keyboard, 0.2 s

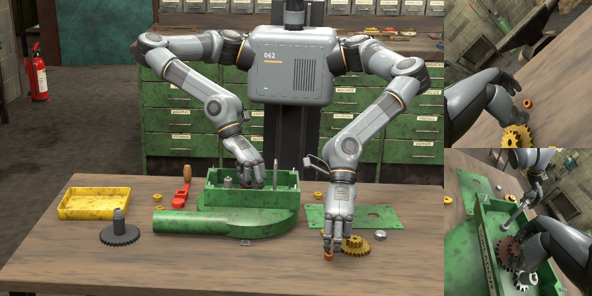R 75 666 1371, 0 100 0, 63 0 -78, 37, tips 17 20 124, 26 73 124, 6 73 125, -13 40 67. L 263 712 1163, 0 100 -1, 17 1 99, 49, tips 17 -14 123, 27 -79 124, 6 -80 124, -13 -40 66. Base. Camera 763, 0 38 93, 100 0 0

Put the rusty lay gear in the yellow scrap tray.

R> x7 thumb 0 3 0 index 0 -3 0 middle 0 -3 0 L> d25 r10 w17 e3
